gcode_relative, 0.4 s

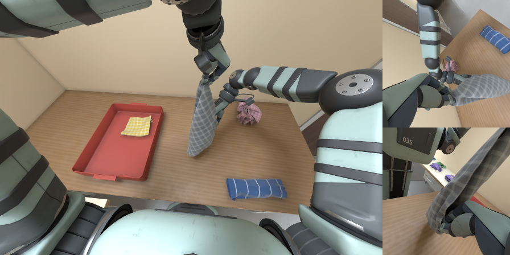R 450 -66 193, -34 -10 -94, -38 92 4, 0, tips 11 36 105, 16 43 106, 4 38 104, -8 36 47. L 431 -6 423, 14 33 -93, -48 85 23, 0, tips 13 -35 106, 20 -44 106, 6 -39 105, -8 -36 47. Base. Head 5 55. Camera 127 6 637, 57 5 -82, 9 -100 0

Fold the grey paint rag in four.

T1 G91 G1 X8.7 Y-17.8 Z12.2 A1.0 B-2.7 C-11.5 S0.0
T2 G91 G1 X27.2 Y14.2 Z0.3 A-0.4 B-1.5 C3.7 S0.6
